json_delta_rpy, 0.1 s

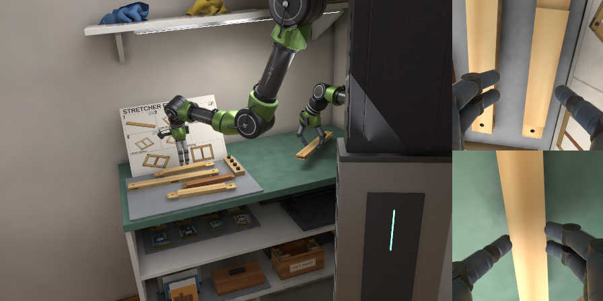R 524 188 58, -2 -7 -100, -34 -94 7, 32, tips 0 -24 144, 12 25 146, -12 25 146. L 341 705 73, -6 -3 -100, 88 48 -7, 59, tips 0 39 146, 12 -38 147, -12 -38 146. Base. Camera -980 188 662, 90 22 -38, 21 -97 -9

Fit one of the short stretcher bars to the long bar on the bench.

{"right": {"position": {"x": -12.4, "y": -11.7, "z": -0.3}, "rotation": {"roll": 0.0, "pitch": 0.0, "yaw": 1.0}, "grip": 0.14}, "left": {"position": {"x": 3.3, "y": 1.5, "z": 1.7}, "rotation": {"roll": 0.1, "pitch": 0.0, "yaw": -0.2}}}
